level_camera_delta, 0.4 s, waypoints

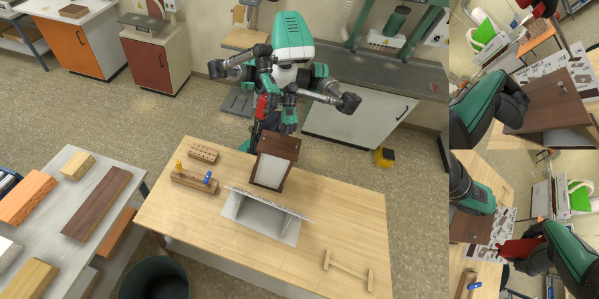R 185 652 719, -31 90 -29, 71 1 -71, 38, tips 15 19 124, 21 72 125, 4 72 125, -13 69 121, -27 88 110. L 302 830 718, -2 95 -30, 7 30 95, 0, tips 21 -44 80, 17 -48 125, 6 -43 74, -10 -40 66, -22 -39 60. Base. Camera 1209, 2 80 60, 100 -3 0

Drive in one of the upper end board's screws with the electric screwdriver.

R542490509500506500485t500513498i500493499m500496499r500498500l500502499 L501500500500500500500t500500501i500501500m500500500r500500500l500501500 B500500500
